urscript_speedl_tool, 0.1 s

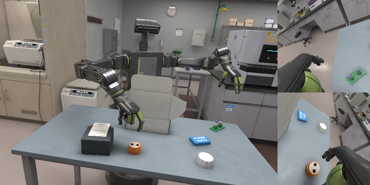R -13 372 669, 0 100 1, 91 1 -42, 76, tips 15 1 125, 24 92 125, 6 92 125, -10 40 66, -21 39 60. L 541 259 967, 0 100 0, -48 0 88, 96, tips 15 12 123, 23 -106 124, 6 -106 125, -10 -40 66, -21 -39 60. Base. Camera 1342, 2 31 95, 100 -7 0

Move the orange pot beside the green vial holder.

speedl(in_tool([-0.005, 0.095, 0.139, -0.01, -0.02, -0.33]), a=5) # right
rq_move(53) # right
set_thumb([0.000, 0.000, 0.000]) # right
set_index([0.000, 0.000, 0.000]) # right
set_middle([0.000, 0.000, 0.000]) # right
set_ring([0.000, 0.000, 0.000]) # right
set_little([0.000, 0.000, 0.000]) # right
speedl(in_tool([0.000, 0.000, 0.000, 0.00, 0.00, 0.00]), a=5) # left
rq_move(0) # left
set_thumb([0.000, 0.000, 0.000]) # left
set_index([0.000, 0.000, 0.000]) # left
set_middle([0.000, 0.000, 0.000]) # left
set_ring([0.000, 0.000, 0.000]) # left
set_little([0.000, 0.000, 0.000]) # left
set_base([0.000, 0.000, 0.00])
